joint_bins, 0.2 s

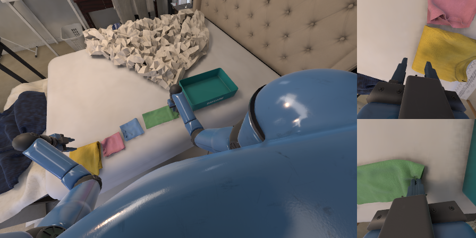R joints 3 16 86 3 -98 2, 551 -227 35, 7 5 -100, -7 -100 -5, 3. L joints 30 24 87 10 -102 -119, 555 446 111, 21 -7 -97, -98 3 -22, 48. Torso joints 585. Base. Camera 88 -29 809, 42 -22 -88, -45 -89 0

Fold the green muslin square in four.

128 128 129 128 127 128 56 128 128 128 128 128 128 130 128 128 128 128
